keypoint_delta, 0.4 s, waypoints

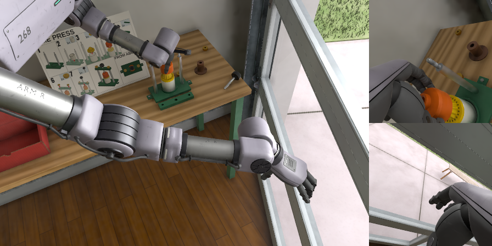R 228 778 419, 0 100 0, 96 0 -28, 96, tips 15 -12 123, 26 105 124, 5 106 125, -16 106 122, -40 102 103. L -130 819 989, -21 98 0, 1 0 -100, 47, tips 15 -16 124, 23 -78 125, 5 -78 125, -12 -43 56, -28 -40 51. Base. Camera 961, -5 77 64, 100 7 0

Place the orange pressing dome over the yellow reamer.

L499519501501500515501500486t501486498i499508499m500508499r500501500l500500500 B500500500
